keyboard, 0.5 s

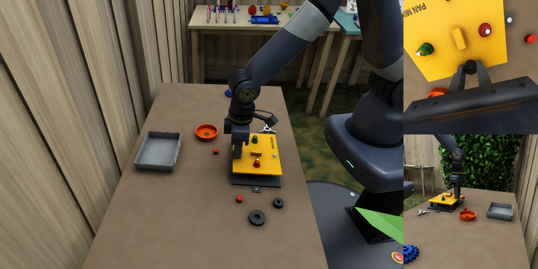R 100 557 588, 0 100 0, -9 0 -100, 25. Base. Camera 617, -1 64 77, 100 2 0

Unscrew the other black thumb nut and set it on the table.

> q55 x25
